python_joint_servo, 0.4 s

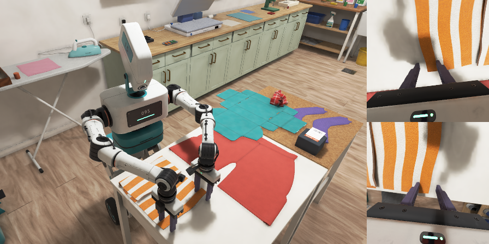R joints 104 16 -109 45 -70 89 -71, 621 -186 166, 0 0 -100, 99 14 0, 55. L joints 97 -2 -90 40 95 -96 -40, 591 25 166, 0 0 -100, -99 -14 0, 55. Torso joints 202. Base. Camera 1115 -512 1099, -64 50 -59, 60 80 3
right.servo_j([1.816, 0.271, -1.905, 0.788, -1.216, 1.558, -1.232])
right.gripper.move(0.055)
left.servo_j([1.696, -0.037, -1.565, 0.691, 1.653, -1.670, -0.700])
left.gripper.move(0.055)
torso.move(0.202)
base.move(0.000, 0.000, 0.000)

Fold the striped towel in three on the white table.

right.servo_j([1.809, 0.272, -1.906, 0.790, -1.219, 1.550, -1.232])
right.gripper.move(0.046)
left.servo_j([1.688, -0.035, -1.566, 0.693, 1.649, -1.663, -0.699])
left.gripper.move(0.046)
